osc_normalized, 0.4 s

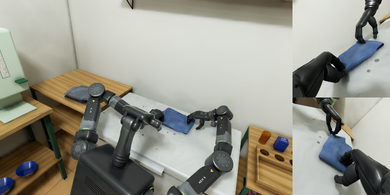R 704 -100 876, 6 24 -97, -3 97 24, 46, tips 15 16 124, 21 78 125, 4 78 125, -13 78 122, -28 80 109. L 587 79 883, 52 -1 -85, -85 2 -52, 1, tips 15 -40 123, 21 -56 125, 4 -57 125, -13 -52 122, -28 -54 109. Base. Camera -181 -325 1577, 70 49 -52, 60 -80 7

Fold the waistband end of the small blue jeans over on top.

[-0.001, 0.000, 0.011, 0.000, 0.000, 0.000, 0.05, 0.000, 0.000, 0.000, 0.000, 0.000, 0.000, 0.000, 0.000, 0.000, 0.000, 0.000, 0.000, 0.000, 0.000, 0.000, -0.034, -0.001, 0.055, 0.000, 0.000, 0.000, 0.61, -0.003, 0.083, 0.016, 0.000, -0.061, 0.007, -0.001, -0.043, 0.005, 0.000, -0.056, -0.001, 0.002, -0.053, 0.000, 0.000, 0.000, 0.000]
